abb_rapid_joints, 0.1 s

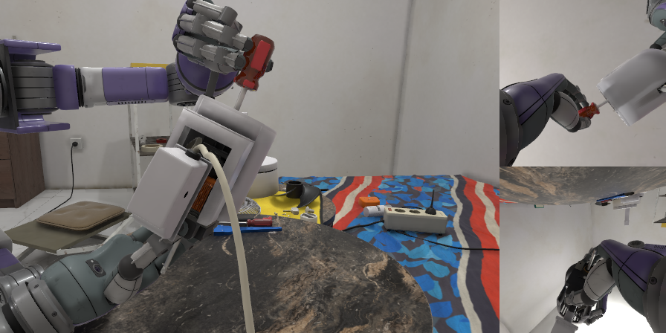R joints 83 1 -27 68 -52 53 -48, 701 108 239, 55 46 69, -41 88 -26, 75, tips 23 4 124, 22 95 126, 5 94 125, -12 93 121. L joints 140 64 -80 103 114 -13 -88, 729 168 399, 96 -16 -24, 8 95 -30, 19, tips 14 -30 124, 23 -64 125, 6 -64 125, -10 -43 55. Torso joints 53. Camera 960 -124 375, -60 77 -23, 79 62 2
T_ROB_R: MoveAbsJ [83.1,1.4,-26.5,68.0,-51.7,52.6,-48.4], vmax, fine, tool0;
T_ROB_R: g_MoveTo 75.5;
T_ROB_R: Set_thumb [23.2,4.3,124.3];
T_ROB_R: Set_index [21.5,95.2,125.5];
T_ROB_R: Set_middle [4.6,94.4,125.2];
T_ROB_R: Set_ring [-12.3,93.3,121.4];
T_ROB_L: MoveAbsJ [139.6,63.5,-80.0,102.7,114.1,-13.0,-87.5], vmax, fine, tool0;
T_ROB_L: g_MoveTo 19.1;
T_ROB_L: Set_thumb [13.8,-29.5,124.0];
T_ROB_L: Set_index [23.4,-63.6,125.3];
T_ROB_L: Set_middle [6.1,-63.7,124.5];
T_ROB_L: Set_ring [-10.1,-43.1,55.3];
Set_torso [52.5];

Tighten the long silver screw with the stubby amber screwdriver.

T_ROB_R: MoveAbsJ [83.3,1.3,-26.6,68.3,-51.7,52.3,-48.1], vmax, fine, tool0;
T_ROB_R: g_MoveTo 60.6;
T_ROB_R: Set_thumb [19.5,63.4,106.3];
T_ROB_R: Set_index [20.6,56.7,122.4];
T_ROB_R: Set_middle [4.9,74.2,123.2];
T_ROB_R: Set_ring [-12.2,84.2,121.7];
T_ROB_L: MoveAbsJ [129.8,62.4,-68.6,99.6,130.3,-18.7,-107.4], vmax, fine, tool0;
T_ROB_L: g_MoveTo 4.2;
T_ROB_L: Set_thumb [17.8,-45.1,119.3];
T_ROB_L: Set_index [22.4,-54.5,122.3];
T_ROB_L: Set_middle [6.0,-58.3,122.7];
T_ROB_L: Set_ring [-10.1,-43.1,55.2];
Set_torso [51.3];
